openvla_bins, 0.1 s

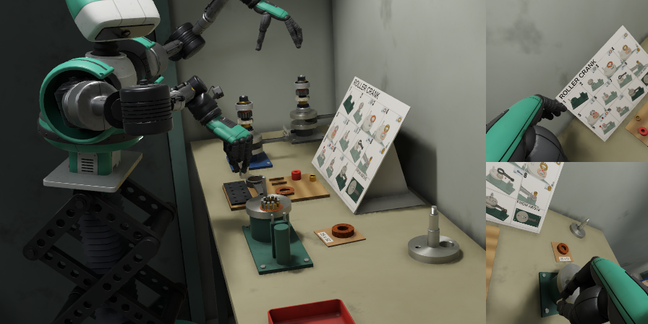R -6 14 1539, 10 94 31, 90 5 -44, 0, tips 15 38 124, 16 55 126, 7 45 63, -10 42 56, -22 42 51. L 105 -344 1847, 9 95 31, -99 5 13, 96, tips 15 12 123, 21 -106 124, 4 -106 125, -13 -107 122, -28 -104 102. Base. Camera 660, -8 -94 -32

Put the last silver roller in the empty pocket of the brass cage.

137 130 111 128 136 130 0 128 128 128 128 128 128 128 128 128 128 128 128 128 128 128 128 128 128 128 128 128 255 128 128 128 128 128 128 128 128 128 128 128 128 128 128 128 128 128 128
